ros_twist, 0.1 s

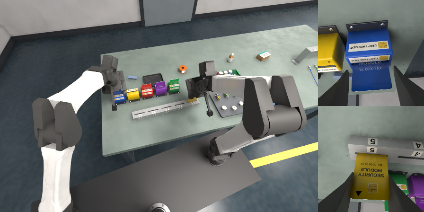R 377 -365 875, 56 -6 -83, 11 99 0, 53. L 559 27 875, 55 -6 -83, 12 99 0, 70. Camera 19 -24 1493, 50 -19 -84, -35 -94 0

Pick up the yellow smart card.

right_twist: {linear: {x: -0.006, y: 0.025, z: 0.095}, angular: {x: 0.03, y: -0.14, z: 0.09}}
right_gripper: {position: 0.050}
left_twist: {linear: {x: -0.033, y: 0.011, z: -0.010}, angular: {x: 0.07, y: 0.12, z: 0.00}}
left_gripper: {position: 0.070}
